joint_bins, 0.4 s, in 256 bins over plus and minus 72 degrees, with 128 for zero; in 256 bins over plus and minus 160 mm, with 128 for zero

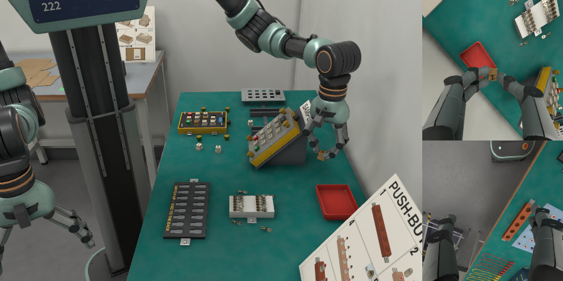R joints 14 -7 100 -7 -114 -91, 477 -204 202, 0 0 -100, 0 100 0, 126, tips 0 -75 146, 12 74 147, -12 74 147. L joints 3 39 95 40 -97 29, 431 443 170, 0 -1 -100, -90 -44 1, 11, tips 0 15 145, 12 -13 146, -12 -13 146. Torso joints 889. Base. Camera 983 -110 679, -77 35 -54, 44 90 -4

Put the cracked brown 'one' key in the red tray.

128 128 128 128 128 128 255 128 128 128 128 128 128 128 128 128 147 112 88 111 143 154 0 128 128 128 128 128 128 128 128 128 128 128 128 128
